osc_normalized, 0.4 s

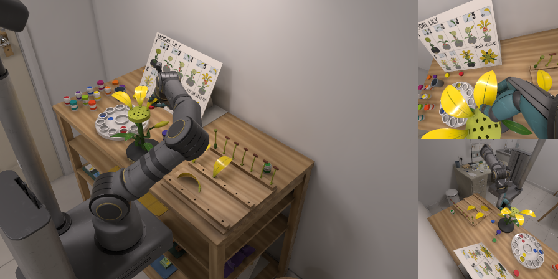R 427 304 235, -29 82 -48, 70 -16 -69, 0, tips 14 34 102, 18 47 103, 4 46 102. Base. Camera -238 -669 1022, 54 55 -64, 71 -70 0

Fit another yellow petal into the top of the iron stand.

[0.000, 0.000, 0.000, 0.000, 0.000, 0.000, 0.82, -0.008, -0.109, 0.029, -0.002, 0.062, 0.017, 0.002, 0.053, 0.017, 0.000, 0.000, 0.000]
